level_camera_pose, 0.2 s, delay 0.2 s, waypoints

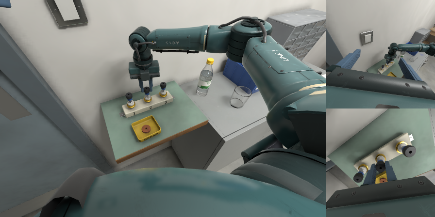R -71 402 464, 0 100 2, 99 0 14, 25. L -266 35 242, 29 33 90, 94 10 -34, 110. Base. Head -27 49. Camera 510, 0 75 66, 100 0 0
R482601366500600502599500514025 L434509310529533590594510466110 B500500500 E500500

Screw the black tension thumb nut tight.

R482600366499600502594501466018
